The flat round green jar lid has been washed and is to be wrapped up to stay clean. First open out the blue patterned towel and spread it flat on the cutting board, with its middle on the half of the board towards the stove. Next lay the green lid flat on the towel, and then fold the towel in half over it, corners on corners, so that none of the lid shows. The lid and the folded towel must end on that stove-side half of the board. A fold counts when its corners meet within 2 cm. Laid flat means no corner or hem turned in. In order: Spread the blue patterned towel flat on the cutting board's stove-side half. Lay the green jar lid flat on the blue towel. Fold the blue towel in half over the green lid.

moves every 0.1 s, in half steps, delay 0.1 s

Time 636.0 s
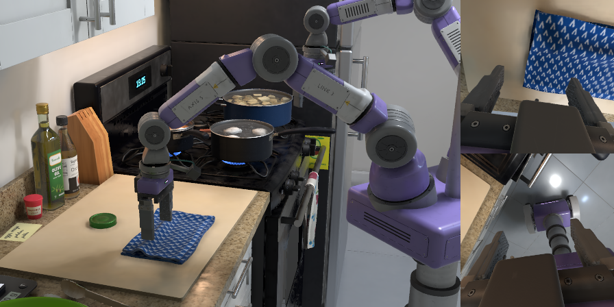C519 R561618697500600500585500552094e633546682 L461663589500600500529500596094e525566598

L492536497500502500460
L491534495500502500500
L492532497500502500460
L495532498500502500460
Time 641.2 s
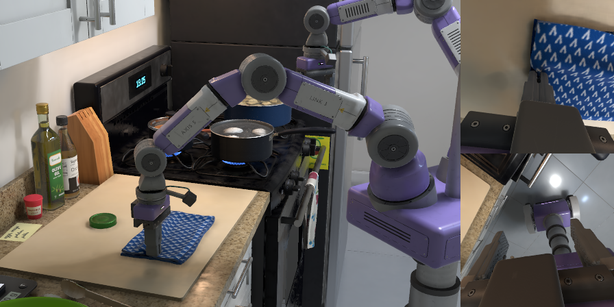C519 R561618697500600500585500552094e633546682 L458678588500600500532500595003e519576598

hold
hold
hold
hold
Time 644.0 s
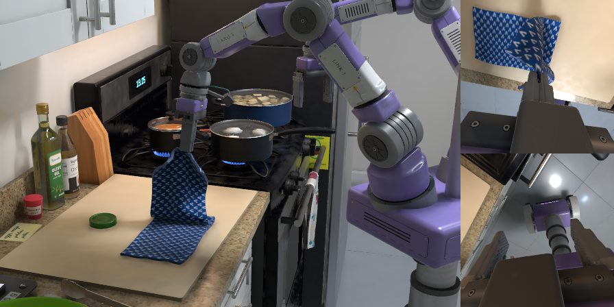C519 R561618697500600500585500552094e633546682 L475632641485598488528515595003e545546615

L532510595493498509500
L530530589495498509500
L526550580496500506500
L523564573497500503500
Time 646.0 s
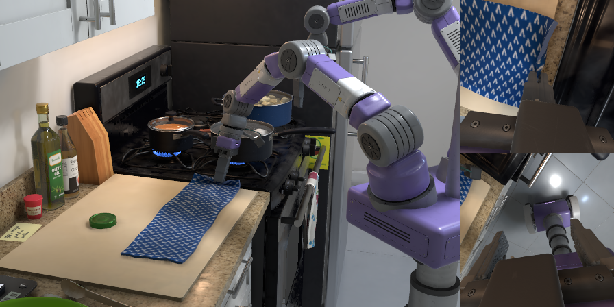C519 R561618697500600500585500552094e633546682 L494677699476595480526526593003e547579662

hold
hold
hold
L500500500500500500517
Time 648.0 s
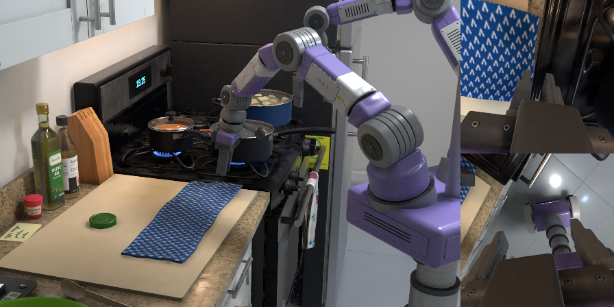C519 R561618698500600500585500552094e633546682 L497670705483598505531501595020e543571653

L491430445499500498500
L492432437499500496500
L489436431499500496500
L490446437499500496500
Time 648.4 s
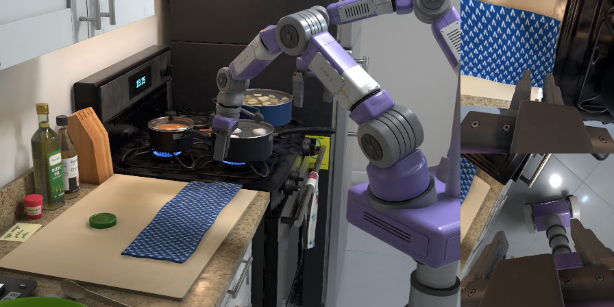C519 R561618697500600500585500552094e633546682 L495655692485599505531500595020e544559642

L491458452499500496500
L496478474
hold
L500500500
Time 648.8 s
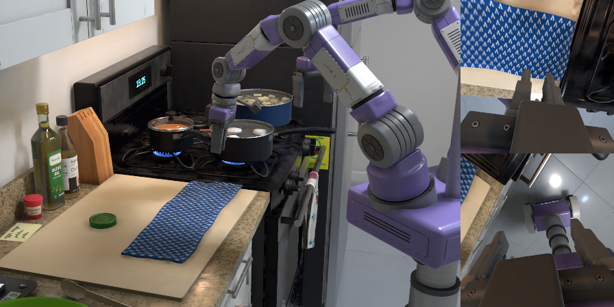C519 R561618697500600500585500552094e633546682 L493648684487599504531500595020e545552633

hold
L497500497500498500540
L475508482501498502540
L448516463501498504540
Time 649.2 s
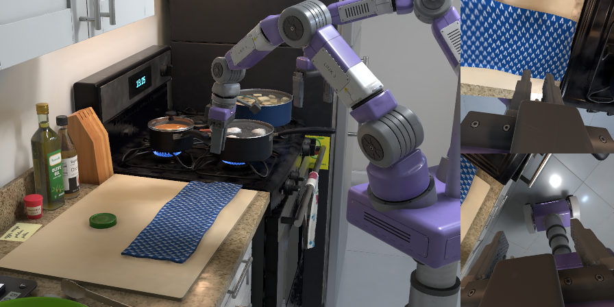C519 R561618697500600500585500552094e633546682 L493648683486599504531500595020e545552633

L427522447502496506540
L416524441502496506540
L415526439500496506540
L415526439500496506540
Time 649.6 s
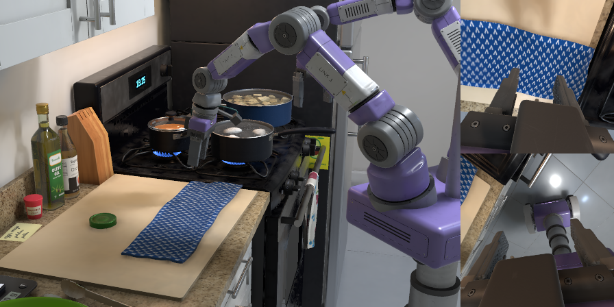C519 R561618697500600500585500552094e633546682 L477653672483598505528500596059e539556630

L414524437502496506528
L413524438503494507500
L413526438503494507500
L415526439500496506500
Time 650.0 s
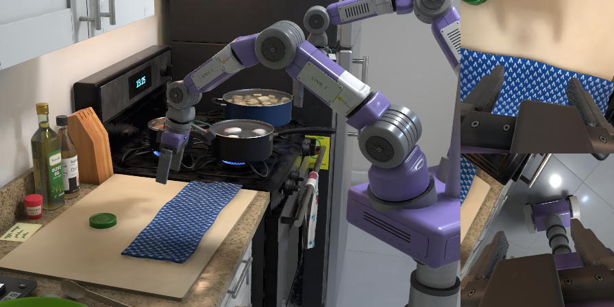C519 R561618697500600500585500552094e633546682 L458658658478597505525500597094e531564626

L414526437500496506500
L414524437503496507500
L414524437503496507500
L418524440501496508500
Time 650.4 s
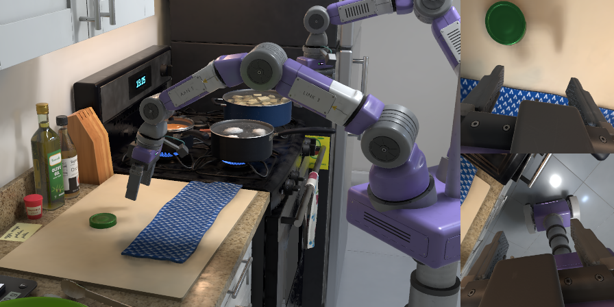C519 R561618697500600500585500552094e633546682 L440664645474596506522500598094e522575621

L430522449500496506500
L443516460501496504500
L467508477501498504500
hold
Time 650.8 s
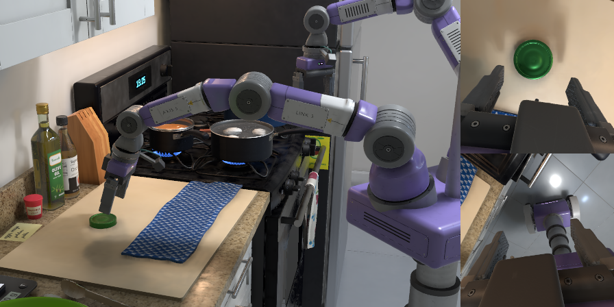C519 R561618697500600500585500552094e633546682 L426668635470595506519500598094e515592617

hold
hold
hold
hold
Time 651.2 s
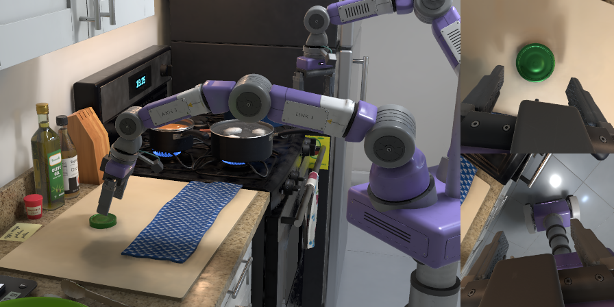C519 R561618697500600500585500552094e633546682 L425668634469595506519500598094e514593616

hold
L499500503
hold
hold
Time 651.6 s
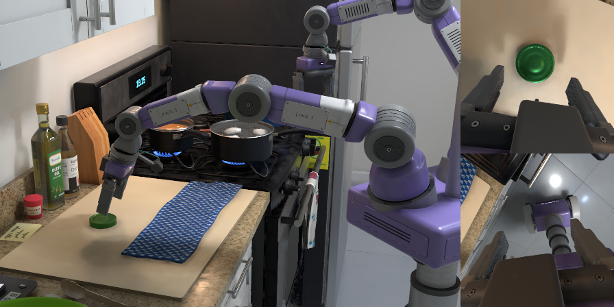C519 R561618697500600500585500552094e633546682 L425668635469595506519500598094e514593616

hold
hold
L493514499
L487528499
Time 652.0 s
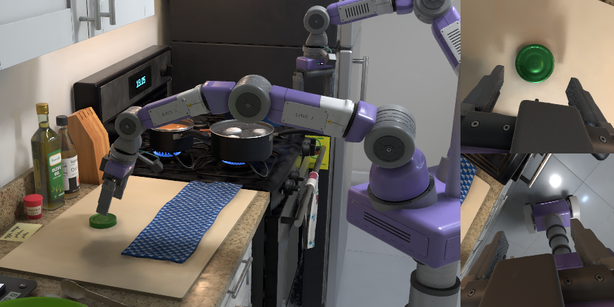C519 R561618697500600500585500552094e633546682 L425668635469595506519500598094e514593616

L484536498501498502500
L484534498
L484530498
Re500500500 L485530500501500502500e499596503
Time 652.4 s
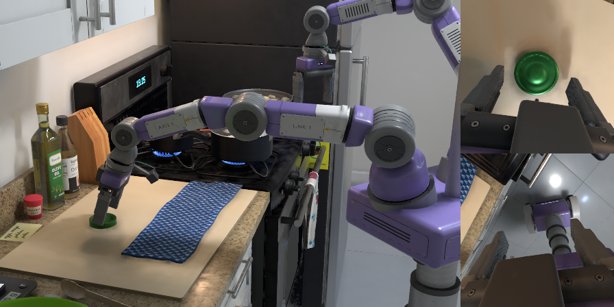C519 R561618697500600500585500552094e633546682 L422675634469595506518500598094e513604617

L491520499e502572499
L497508499e503530501
hold
hold
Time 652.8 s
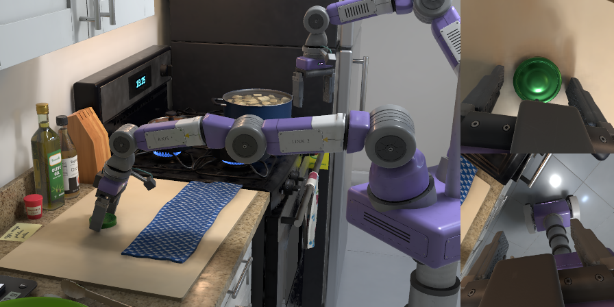C519 R560617697500600500585500552094e633546682 L420679634468595506518500598094e513617617

L500500500500500500497
hold
hold
L500500500498500501497
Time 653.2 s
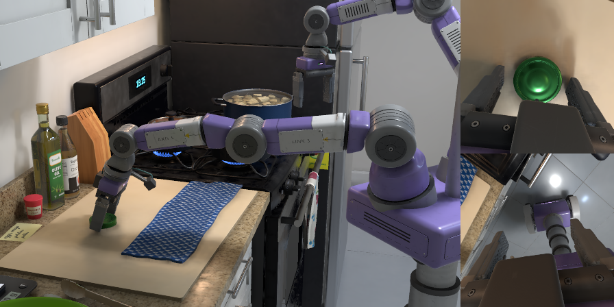C519 R561618697500600500585500552094e633546682 L420679634468595506518500598091e513617617

L500500500498500501497
L500500500500500500497
L500500500500500500497
L500500500500500500497
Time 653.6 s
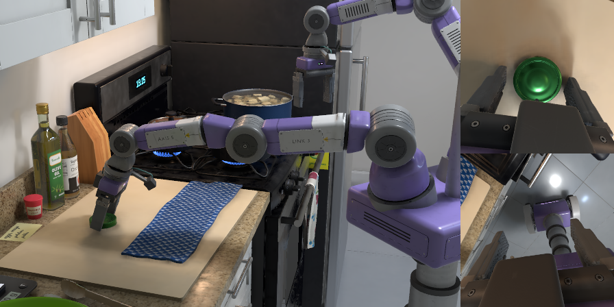C519 R561618697500600500585500552094e633546682 L420679634468595506518500598085e513617617

L500500500500500500497
L500500500500500500497
L498500501500500500497
L500500500500500500497
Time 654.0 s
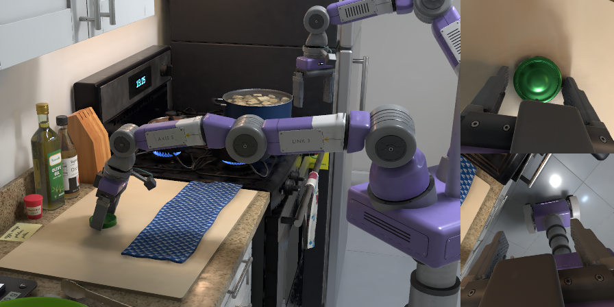C519 R561618697500600500585500552094e633546682 L420679634468595506518500598079e513618617

L500500500500500500497
L500500500500500500497
L500500500500500500497
L500500500500500500497
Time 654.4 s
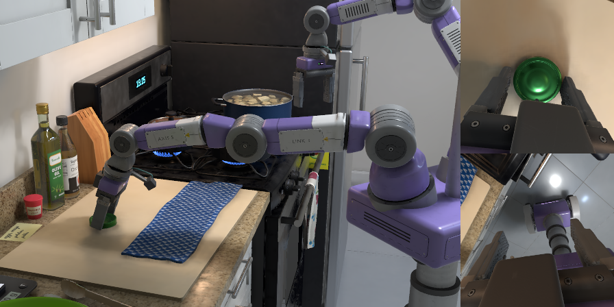C519 R561618697500600500585500552094e633546682 L420679634468594506518500598073e513617617

L500500500500500500497
L500500500500500500497
hold
L500500500500500500497
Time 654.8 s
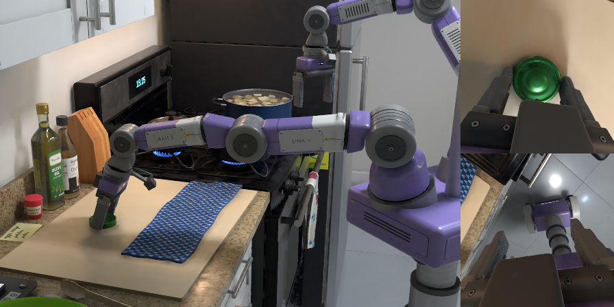C519 R561618697500600500585500552094e633546682 L420679634468594506518500598071e513617617

hold
hold
Re499500498 L503482503e497444499
L509466505500500500497
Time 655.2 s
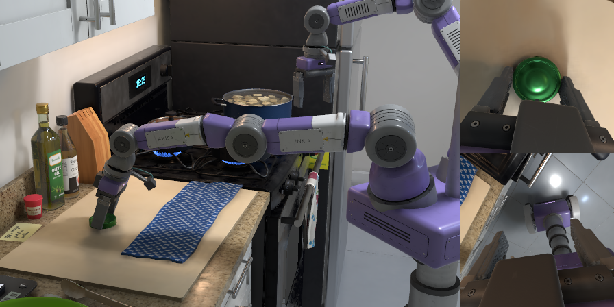C519 R561618697500600500585500552094e633546682 L420679634468594506518500598071e513617617

L515456509
L531464518
L545468527
L562476535
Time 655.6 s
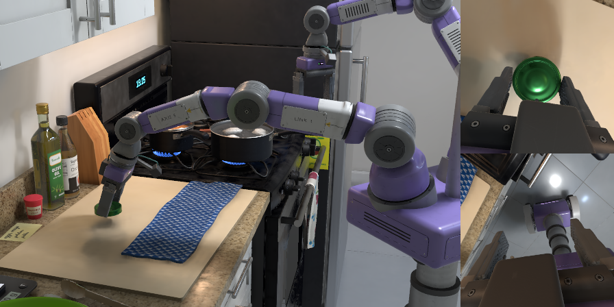C519 R561618697500600500586500552094e633546682 L425670637467594506518500598071e514597617

L581488545
L594496552
L598500555
L598500555
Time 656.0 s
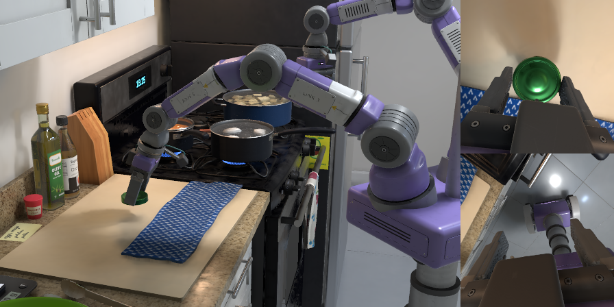C519 R561618697500600500585500552094e633546682 L442667647467594506518500598071e521576621

L597500554
L597500554
L596498556
L593500555
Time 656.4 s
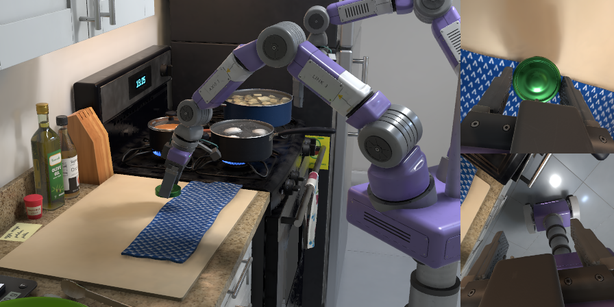C519 R561618697500600500585500552094e633546682 L463667659467594506518500598071e532564629

L587508551
L572520540
L546534524
L525542514
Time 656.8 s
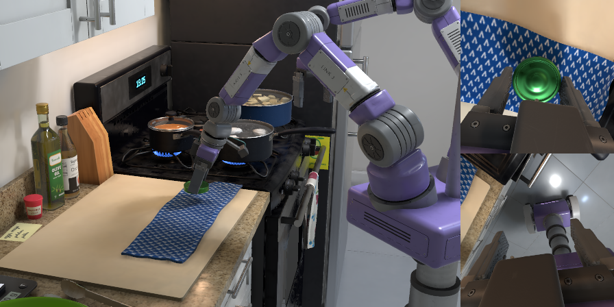C519 R561618697500600500585500552094e633546682 L480670669468594506518500598071e542559638

L514542507
L509532505
L503516503
hold
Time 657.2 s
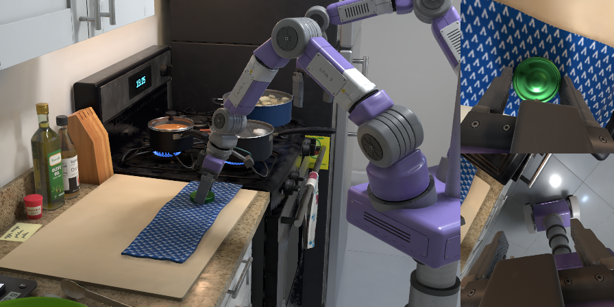C519 R561618697500600500585500552094e633546682 L483677670468594506518500598071e542563644

L500500500
hold
hold
hold
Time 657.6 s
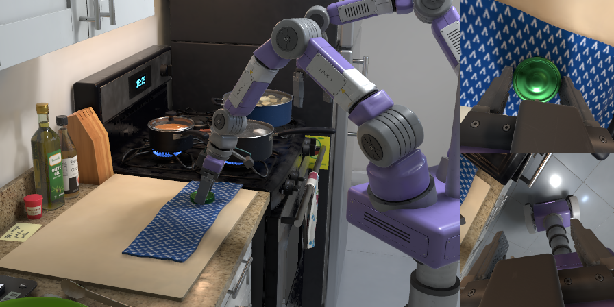C519 R561618697500600500585500552094e633546682 L483677670468594506518500598071e542563644

L500500500500500500519
hold
hold
hold
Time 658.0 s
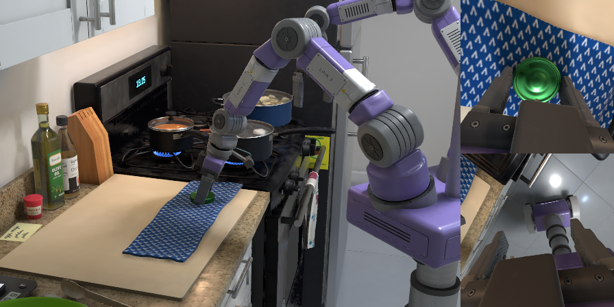C519 R561618697500600500585500552094e633546682 L483677670468594506518500598078e542563644

hold
hold
hold
hold
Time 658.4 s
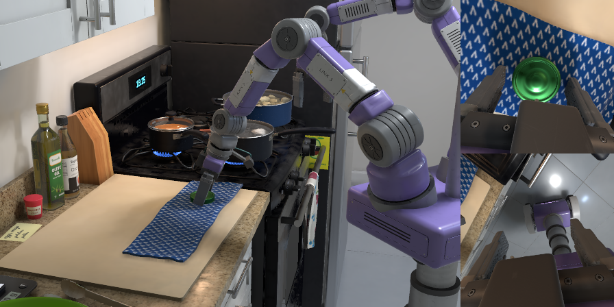C519 R561618697500600500585500552094e633546682 L483677670468594506518500598090e542563644

L508472499
L515442494
L511432474501502497500
L501444450500502494500
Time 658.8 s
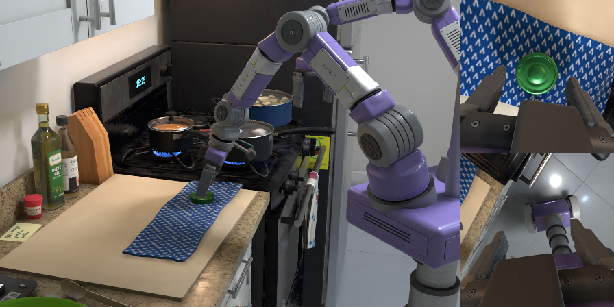C519 R561618697500600500585500552094e633546682 L485670670468595506518500598090e544558642

L482468423498502490500
L468488405496504489500
L464498396496506489500
L467500397497506488500
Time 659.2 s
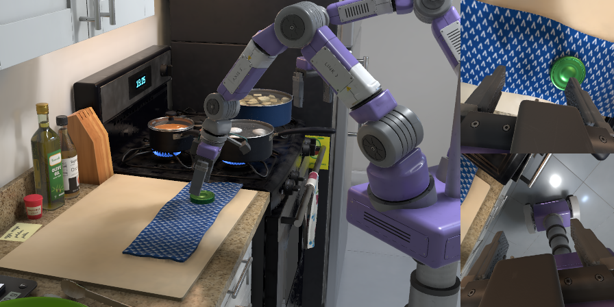C519 R560618697500600500585500552094e633546682 L481664652475597505521501598090e542552627

L466500395497506486500
L464500396497506486500
L464500396497504488500
L466498395497504488500
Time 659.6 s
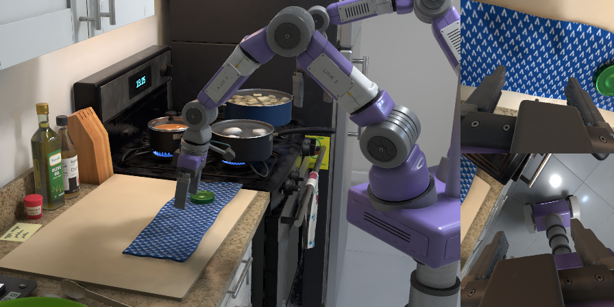C519 R561618697500600500585500552094e633546682 L473663630484599504525501597090e535554612

L467498397497506488500
L467500397497506488500
L465500398496504489500
L466500399496504489500
